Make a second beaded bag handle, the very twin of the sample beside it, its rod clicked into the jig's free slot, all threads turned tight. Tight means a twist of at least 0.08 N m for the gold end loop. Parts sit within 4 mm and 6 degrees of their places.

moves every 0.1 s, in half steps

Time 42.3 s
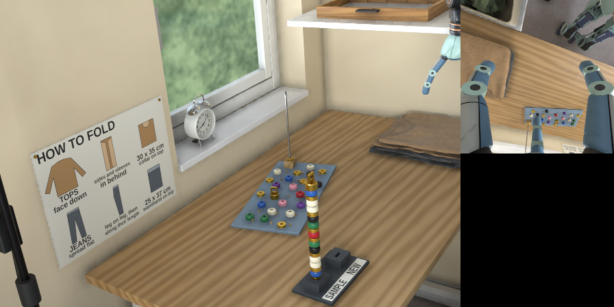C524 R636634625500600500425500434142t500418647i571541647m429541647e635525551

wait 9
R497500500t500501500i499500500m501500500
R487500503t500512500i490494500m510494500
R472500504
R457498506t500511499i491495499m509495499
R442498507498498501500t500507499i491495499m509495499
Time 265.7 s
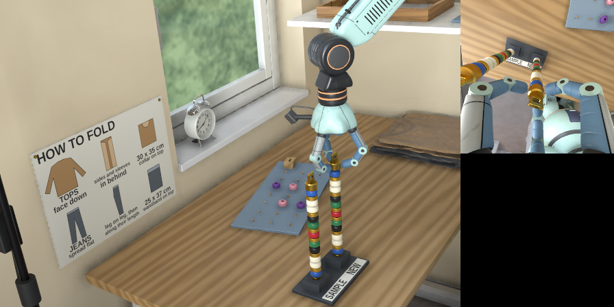C524 R541642543500600500570500571032t500473633i520512632m481512632e610529561

R500500500500418500500t500498500i505502500
R498500501500402500500t500501500
R498500501500396500500t500502500
R498500501500392500500
R499500498499392498500
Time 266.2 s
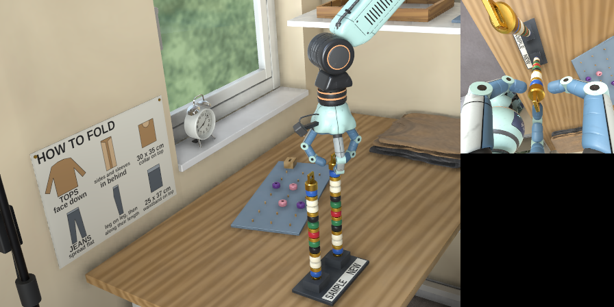C524 R541642543500600500484500599037t500473633i523513632m477514632e610529561

R499500498499394498500
R497500500498394501500m500499500
R497500500498394501500
R500500500500394500500
R500500500500394500500
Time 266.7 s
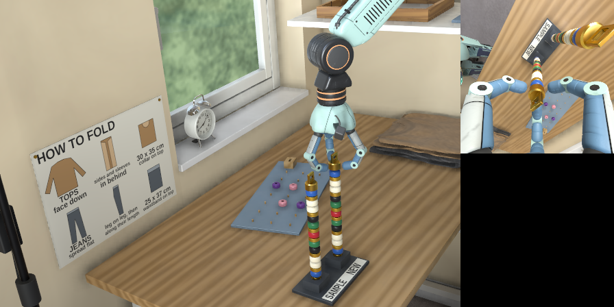C524 R540642543500600500408500540037t500474633i523513632m477513632e610529561

R500500497500394500500
R500500497500394500500
R500500500500394500500
R500500500500394500500
R502500499502394499500
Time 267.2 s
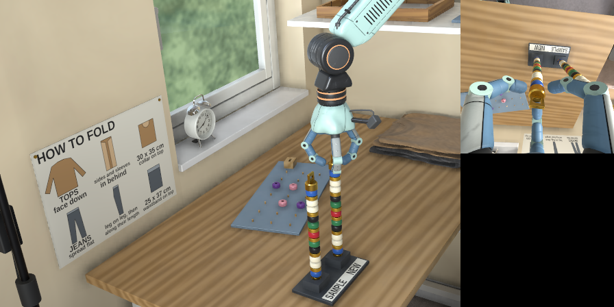C524 R540642542500600500417500444037t500474633i523513632m477513632e610529561

R500500497502394499500
R500500497500394500500
R502500499500394500500
R503500500500392500500
R501500502500392500500
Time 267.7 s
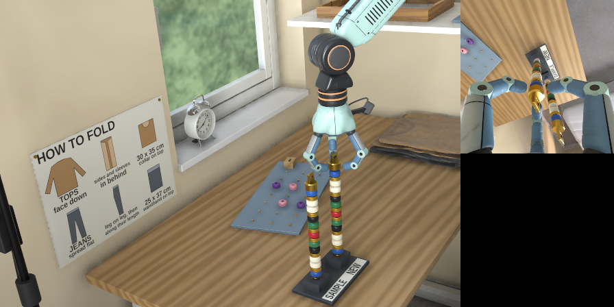C524 R541642542500600500503500400037t500474633i523513632m477513632e610529561

R500500500500394500500
R500500500500394500500
R503500500500394500500
R503500500500396500500
R501500502500412500500
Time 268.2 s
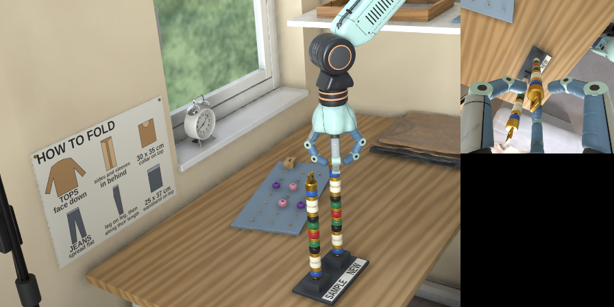C524 R541642542500600500584500447037t500474633i523513632m477513632e610529561

R500500500500432500500
R500500500500462500500
hold
hold
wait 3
R500502500
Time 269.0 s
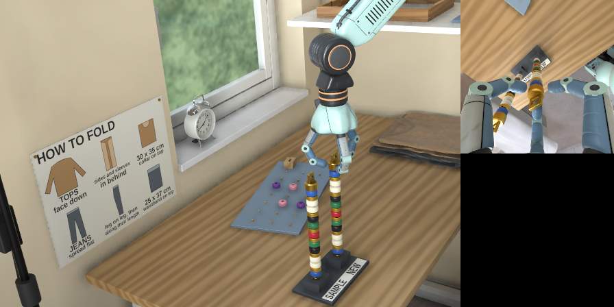C524 R541642542500600500595500468037t500474633i523513632m477513632e610529561

hold
hold
hold
Rt500505500i496498500m504498500
hold
Ri496498500
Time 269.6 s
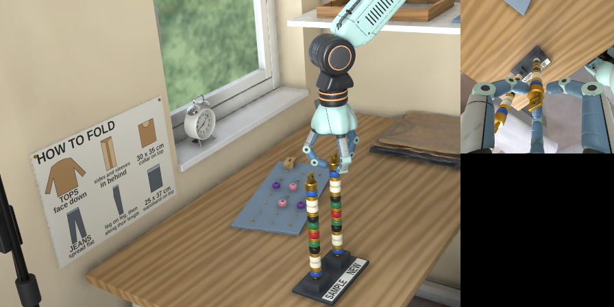C524 R541642542500600500595500468030t500478633i520512632m480511632e610529561

Rt500503500i496497500m504498500
Rt500503500i496497501m504498501
Rt500498499i496497500
Rt500498499i496498500m504498500
Ri499500500m505497500
Rt500499500
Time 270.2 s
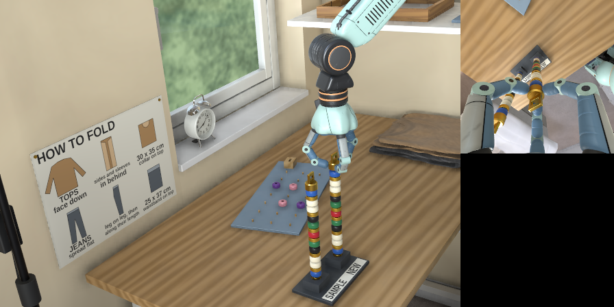C524 R541642542500600500595500468023t500477632i516509633m485509633e610529561

Rt500502500i497499498m502499498
Rt500505498i494497496m504498496
Rt500503499i496498497m502499497
R498500501500514500500t500503499i496497497m504498497
R500498500500542500500i495497497
R500498500500570500500t500503499m505497497
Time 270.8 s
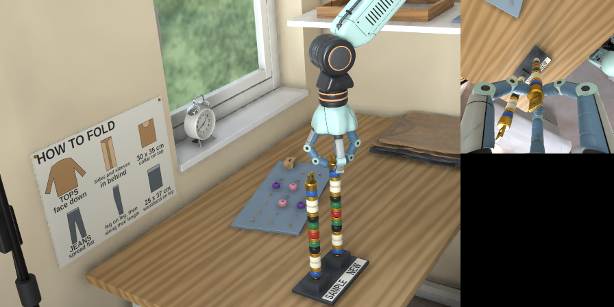C524 R541642542500600500586500448021t500479632i515508632m485509632e610529561

R500498500500592500500i494497497
R499498498500606500500t500504498m506496496
R497498500500608500500i493496496
R498498501500606500500m507496495
R498498501500608500500
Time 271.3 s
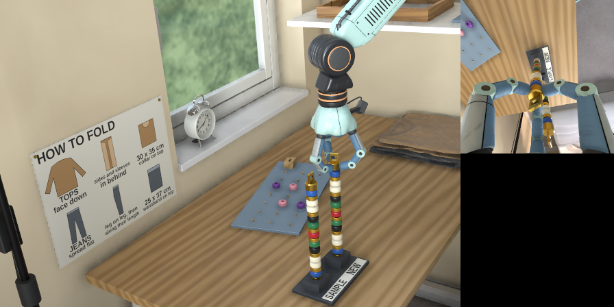C524 R541642542500600500515500401020t500479632i514509632m485509632e610529561

R498498501500608500500
R500498503500608500500
R500498503500608500500
R501498502500608500500
R501498502500608500500
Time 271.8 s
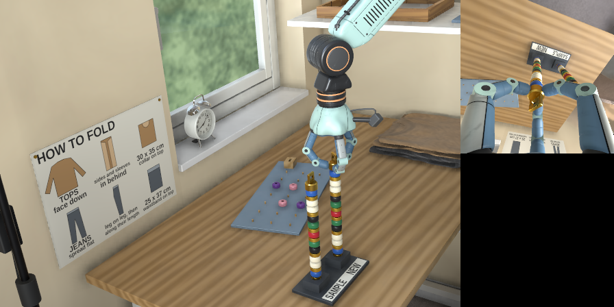C524 R540642542500600500423500436020t500479632i514509633m486509632e610530560

R501498502500608500500
R501498502500610500500
R502498503500608500500
R502498503500608500500
R501498502500608500500t500504497i492497495m506495496
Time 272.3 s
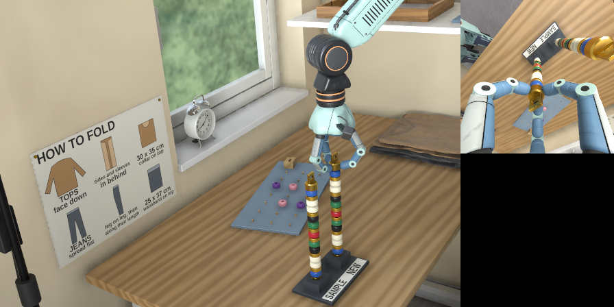C524 R540642543500600500409500541020t500479632i515509633m486509632e609530561

R503498500501608502500
R503498500501608502500
R503498500500608500500
R503498500500608500500
R503498500500608500500
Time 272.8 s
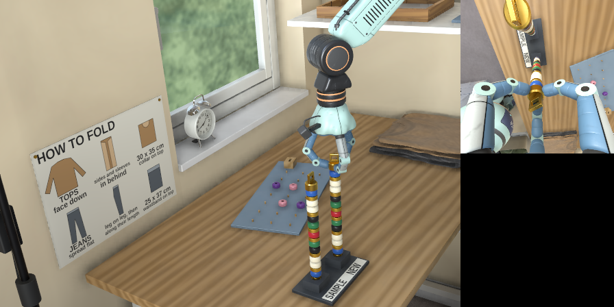C524 R541642543500600500487500599020t500480632i514509632m485509633e610530561

R503498500500608500500
R503498500500608500500
R503498498500608500500
R502498499500598500500
R502498499500580500500
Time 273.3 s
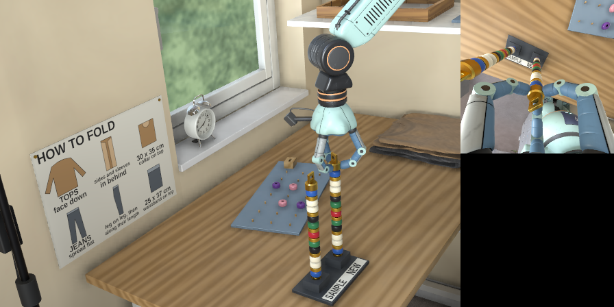C524 R541643543500600499574500567020t500479632i514509632m485508632e610529561

R502498499502554499500
R502498499502524499500
hold
R500498500
hold
Rm507497496
hold
hold
R500496500
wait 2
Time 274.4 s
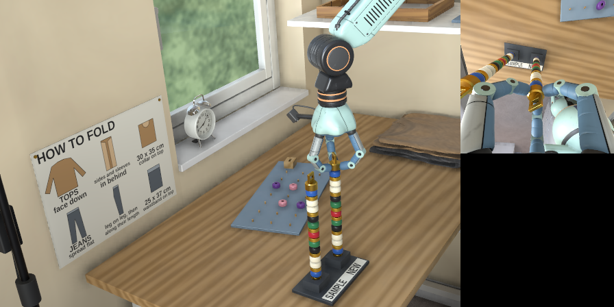C524 R541643543501600500584499554020t500479632i514509632m485508633e610529561

R500496500498498501500t500502499i496498498m504499498
R500496500498496501500t500499500i500499500m501500500
R502498499500490500500t500498500i502501500m498501500
R500498500500480500500t500496500i504502500m496502500
R500498500500462500500t500493501i508504499m492505499
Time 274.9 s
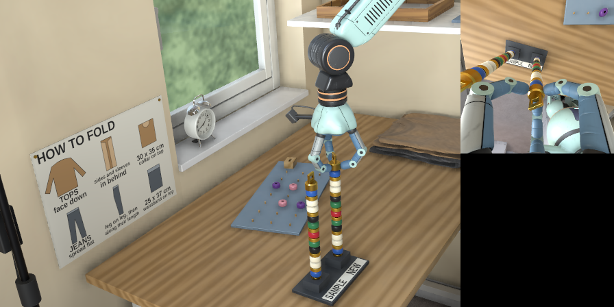C524 R541642543500600500577500564026t500476632i517511633m483510633e610529561

R500500500500440500500t500495500i508504499
R498500501500418500500t500498500i505502500m495503500
R498500501500402500500t500501500m498501500
R498500501500396500500
R500500500500394500500
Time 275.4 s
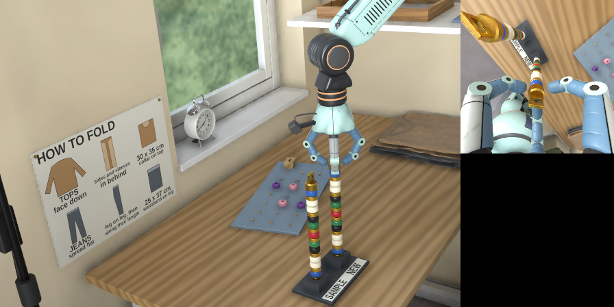C524 R541642543500600500504500600037t500473633i523514633m477513633e610529561

R499500498500396500500
R499500498500396500500
R497500500499394498500
R498500501499394498500
R499500498500394500500
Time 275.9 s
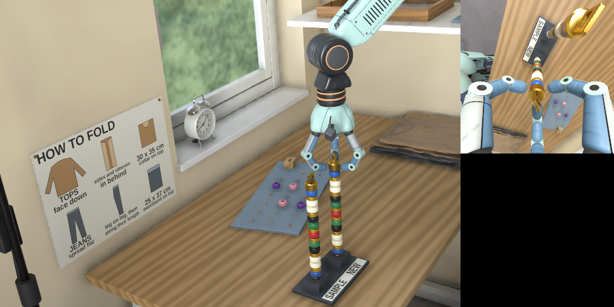C524 R540642543500600500419500558037t500473633i523513633m477513633e610530561

R499500498498394501500
R499500498500394500500
R500500500500396500500
R502500499499394498500
R502500499499394498500
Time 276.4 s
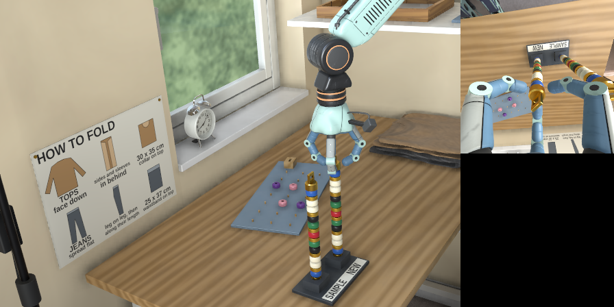C524 R541642542500600500404500472037t500473633i523513633m477513633e610529561

R500500497500394500500
R500500497500396500500
R502500499500396500500
R500500500500396500500
R500500500500394500500
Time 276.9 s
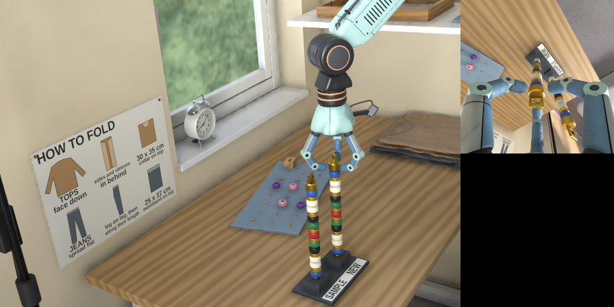C524 R541642542500600500480500402037t500473633i523513633m477513633e610529561

R503500500500394500500
R503500500500394500500
R503500500500396500500
R500500500500394500500
R500500500500396500500
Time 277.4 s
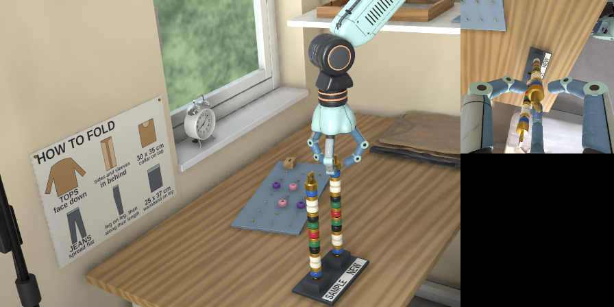C524 R541642542500600500571500430037t500473633i523513633m477513633e610529561

R501500502500412500500
R501500502500432500500
R501500502500462500500
R500500500
hold
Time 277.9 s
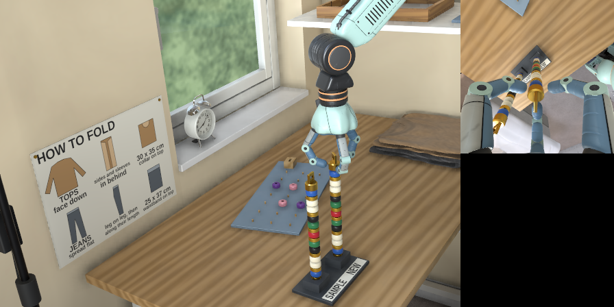C524 R541642542500600500594500465037t500473633i523513633m477513633e610529561

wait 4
R500502500
hold
hold
hold
Rt500506500i496497500m504497500
hold
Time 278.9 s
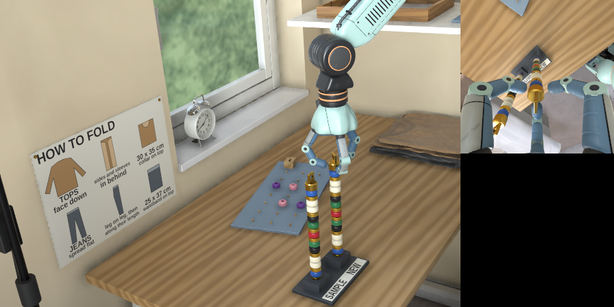C524 R541642542500600500594500465036t500474633i522513633m477513633e610529561

Ri496497500m504498500
Rt500503500i495498500m504498500
Rt500498500i495498500m504498500
Ri495498500m504498500
Ri496497500m504498500
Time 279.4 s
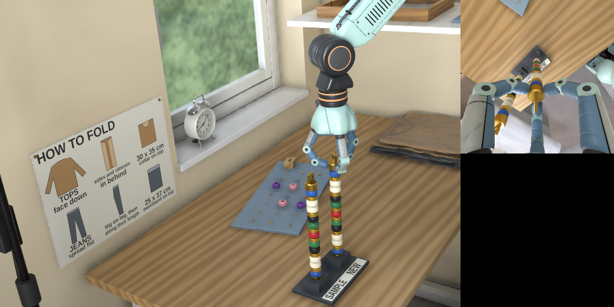C524 R541642542500600500594500465024t500477633i515509633m484509633e610529561

Ri500499500m502499500
Rt500503499i497498498m503499498
Rt500505498i495497496m505497496
Rt500506497i492496495m507496495
hold
R500498500500516500500
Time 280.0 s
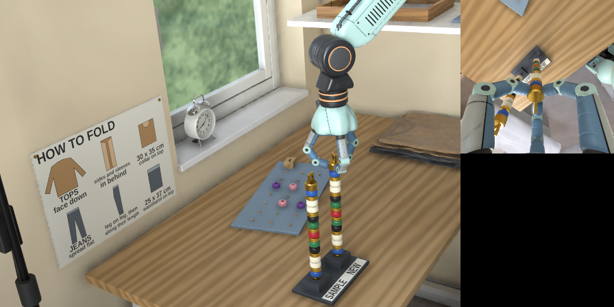C524 R541643542500600500593500463020t500479632i514508632m485509632e610529561

R500498500500542500500
R500498500500570500500
R499498498500592500500
R497498500500602500500
R498498501500606500500
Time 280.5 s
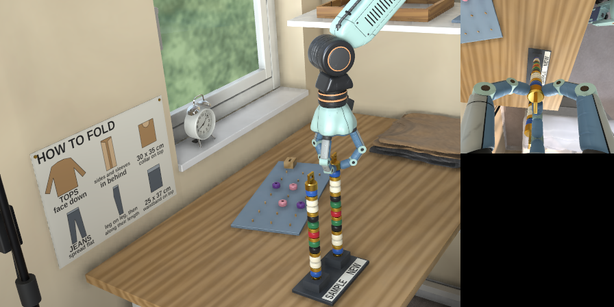C524 R541643542500600500541500409020t500479632i514508632m485509632e610529561

R498498501500608500500
R498498501500608500500
R498498501500608500500
R500498503500606500500
R500498503500608500500
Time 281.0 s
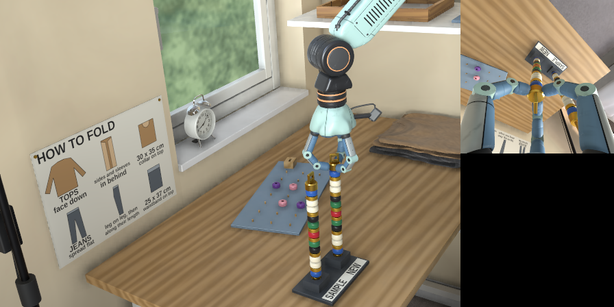C524 R540643542500600500444500417020t500479632i514508632m485509632e610530561

R500498503500606500500
R501498502500608500500
R502498503500608500500
R502498503500606500500
R502498503500606500500
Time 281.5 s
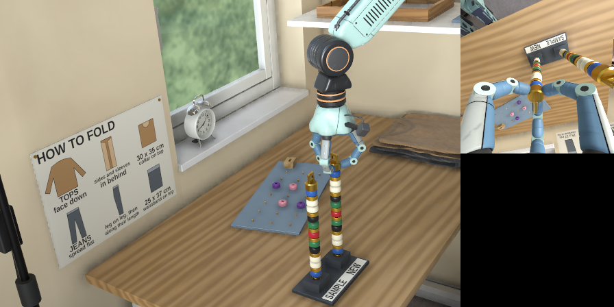C524 R540643542500600500400500503020t500479632i514508633m485509632e610530561

R502498503500606500500
R502498503500608500500
R504498502500608500500
R504498502500608500500
R503498500500608500500
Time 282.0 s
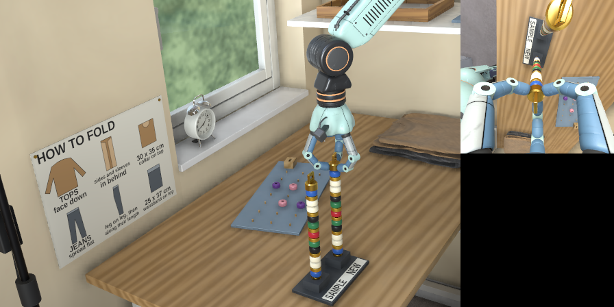C524 R540643543500600500450500586020t500479632i514508633m485509632e610530561

R503498500500608500500
R503498500500608500500
R504498499500606500500
R504498499500608500500
R502498499500608500500
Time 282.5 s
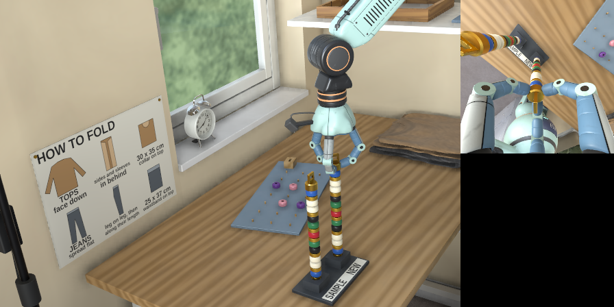C524 R541643543500600500546500589020t500479632i514508633m485509632e610529561

R502498499500598500500
R502498499501582502500
R502498499501554502500
R502498499500524500500
hold
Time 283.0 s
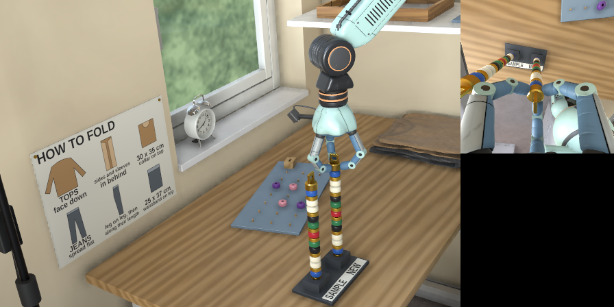C524 R541643543500600500585500553020t500479632i514508633m485509632e610529561

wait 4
R500496500
hold
hold
R502496499500498500500t500503498i494498496m504498497
R502496499500494500500t500501499i498499499m501499499
R500498500500490500500t500499500i501500500m499501500
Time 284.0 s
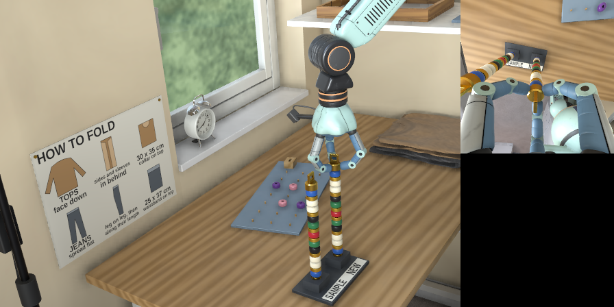C524 R541643543500600500583500556021t500478632i515509633m485509632e610529561

R500498500500482500500t500497500i503501500m497502500
R500498500500462500500t500495500i504502500m496503500
R500498500500440500500t500493500i509505499m493504500
R500500500500418500500t500497500
R498500501500404500500i505503500
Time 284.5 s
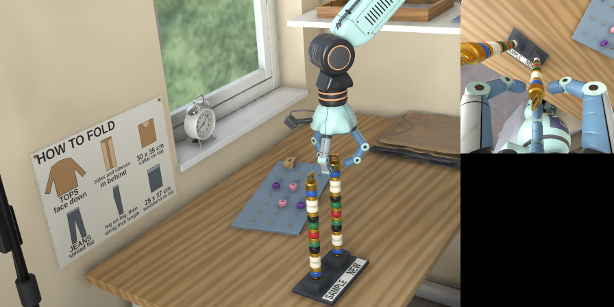C524 R541642543500600500542500591037t500472632i523513632m478513632e610529561

R498500501500398500500i501501500
R498500501500396500500t500501500
R499502498500396500500
R499500498500394500500
R499500498499396498500
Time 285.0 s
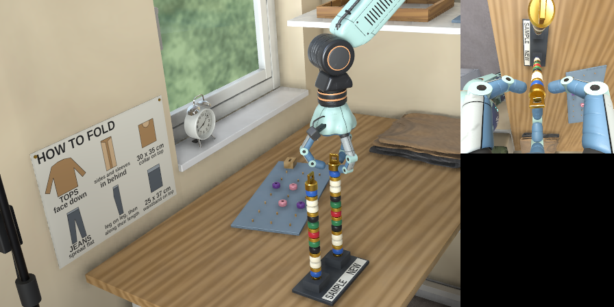C524 R541642543500600500448500585038t500473632i523514632m477514632e610529561

R498500501499396498500
R498500501500396500500
R499500498500396500500
R500500497500396500500
R500500497500396500500
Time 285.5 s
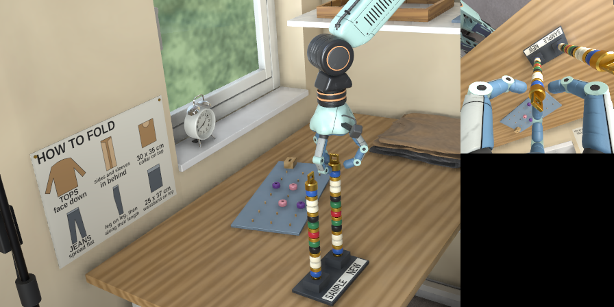C524 R541642542500600500400500505038t500473632i523514632m477514632e610529561

R499500498500396500500
R500500500499394498500
R502500499499396498500
R502500499500396500500
R502500499500396500500
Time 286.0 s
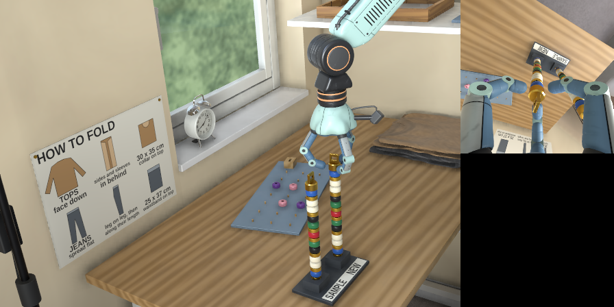C524 R541642542500600500441500419038t500473632i523514632m477514632e610529561

R502500499500396500500
R500500500500396500500
R500500500500394500500
R502500499500396500500
R503500500500396500500
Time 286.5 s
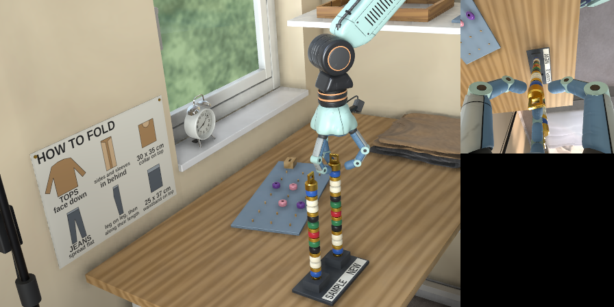C524 R541642542500600500535500406038t500473632i523514632m477514632e610529561

R501500502500396500500
R501500502500398500500
R501500502500412500500
R500500500500434500500
R500500500500462500500
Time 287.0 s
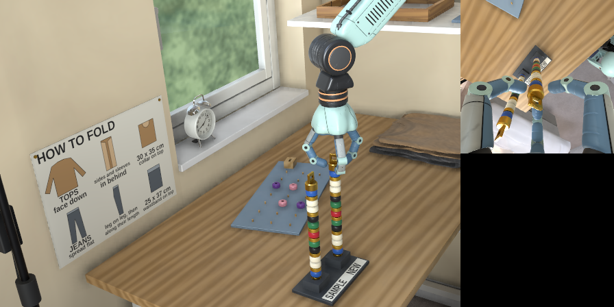C524 R541642542500600500591500458038t500473632i523514632m477514632e610529561

hold
hold
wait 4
R500502500
hold
hold
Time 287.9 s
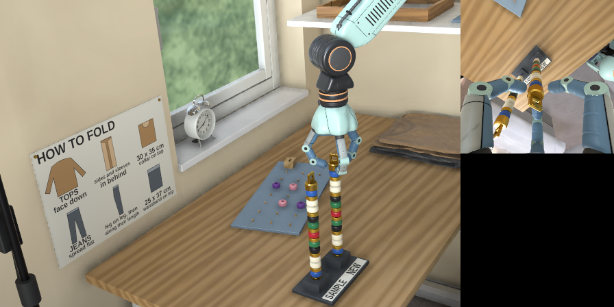C524 R541643542500600500592500460038t500473632i523514632m477514632e610529561

hold
Rt500505500i496497500m504497500
hold
hold
Rt500503500i496498500m504498500
Rt500498500i496498500m504498500
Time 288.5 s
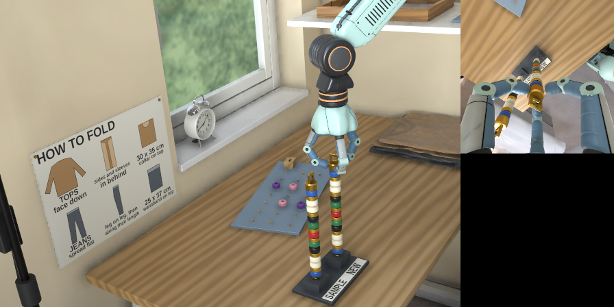C524 R541643542500600500592500460027t500478632i519511632m482510632e610529561

Ri496498500m504498500
Ri496498500m504498500
Ri496498500m501500500
Ri498499500m499500500
Rt500503499i498499498m503498498
Rt500505498i495497496m506497496
Rt500506498i493496495m509496495
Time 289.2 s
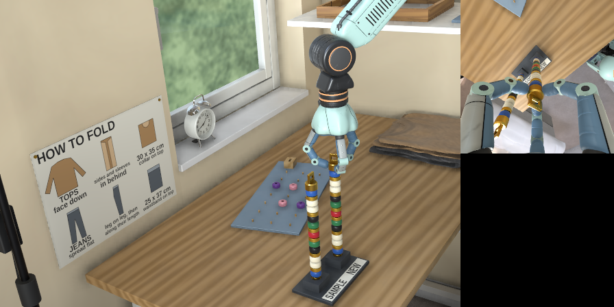C524 R541643542500600500592500460022t500477632i515508632m484509632e610529561

Ri495497496m507497496
Rt500503499
R500498500500516500500
R500498500499542498500m505496497
R498498501499568498500i494497497
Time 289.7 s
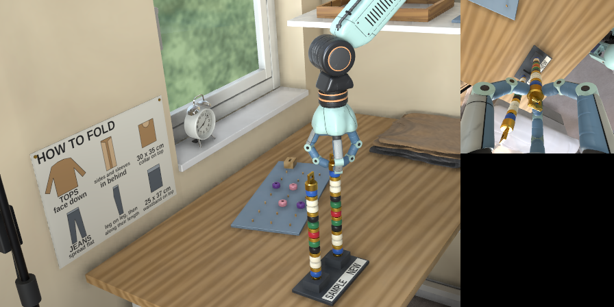C524 R541643542500600500581500441021t500478632i515508632m485509632e610529561

R498498501500590500500
R500500500500600500500t500504498i493497496m507496496
R498500501500606500500
R498500501502606499500
R498498501502606499500m507495495
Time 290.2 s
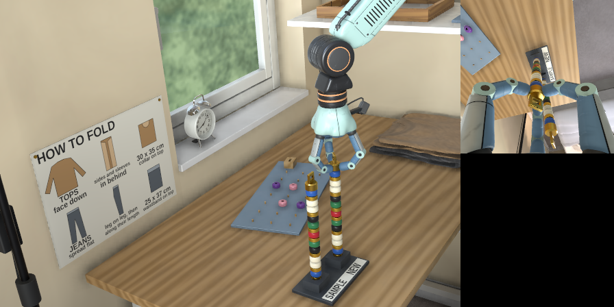C524 R541643542500600500499500400021t500479632i514509632m485509632e610530561

R498498501500604500500
R500500503500604500500
R500500503500606500500
R500498503500606500500
R500498503500606500500
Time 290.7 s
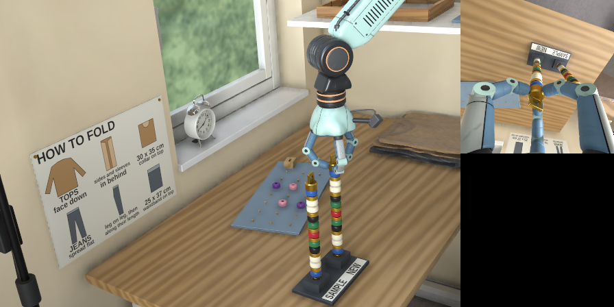C524 R540643542500600500416500446021t500479632i514509632m485509632e609530561

R501498502500604500500
R501498502500604500500
R502500503500604500500
R502500503500604500500
R502498503500606500500
